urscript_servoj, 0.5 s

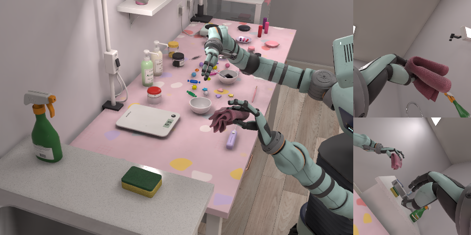R joints 105 74 -28 79 126 -60 -14, 727 -217 294, 56 45 -70, 35 63 69, 34, tips 13 16 104, 18 63 105, 4 62 106. L joints 96 34 -13 75 60 -4 -8, 810 80 332, 82 -58 3, 1 -4 -100, 20, tips 14 -41 101, 19 -58 107, 3 -89 105. Torso joints 17. Camera 1295 818 917, -34 -76 -56, -92 40 1
servoj([1.8278, 1.2885, -0.4888, 1.3727, 2.2031, -1.0556, -0.2361]) # right
rq_move(148) # right
set_thumb([0.013, 0.016, 0.104]) # right
set_index([0.018, 0.063, 0.105]) # right
set_middle([0.004, 0.062, 0.106]) # right
servoj([1.6756, 0.5978, -0.2249, 1.3056, 1.0484, -0.0636, -0.1431]) # left
rq_move(191) # left
set_thumb([0.014, -0.041, 0.101]) # left
set_index([0.019, -0.058, 0.107]) # left
set_middle([0.003, -0.089, 0.105]) # left
set_torso([0.017])

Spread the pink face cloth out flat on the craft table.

servoj([1.8179, 1.0434, -0.3085, 1.3018, 2.2877, -0.8690, -0.5017]) # right
rq_move(147) # right
servoj([1.8189, 0.7390, -0.5150, 1.3789, 1.2890, 0.1412, -0.0154]) # left
rq_move(240) # left
set_thumb([0.015, -0.044, 0.100]) # left
set_index([0.019, -0.049, 0.105]) # left
set_torso([0.016])
